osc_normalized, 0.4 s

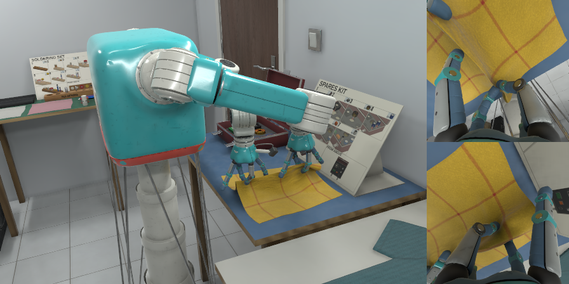R 459 -95 56, 1 -2 -100, 13 -99 2, 0, tips 0 -5 123, 84 0 118, 0 8 123, -81 0 120. L 263 -91 57, -1 0 -100, 13 -99 0, 0, tips 0 6 120, 76 0 122, 0 -5 119, -81 0 120. Base. Camera -145 -1058 620, 29 88 -37, 94 -34 -7

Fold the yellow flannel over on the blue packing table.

[-0.005, -0.069, 0.470, 0.000, 0.000, 0.000, 1.00, 0.000, 0.000, 0.000, 0.000, 0.000, 0.000, 0.000, 0.000, 0.000, 0.000, 0.000, 0.000, 0.008, -0.073, 0.471, 0.000, 0.000, 0.000, 1.00, 0.000, 0.000, 0.000, 0.000, 0.000, 0.000, 0.000, 0.000, 0.000, 0.000, 0.000, 0.000, 0.000, 0.000, 0.000]
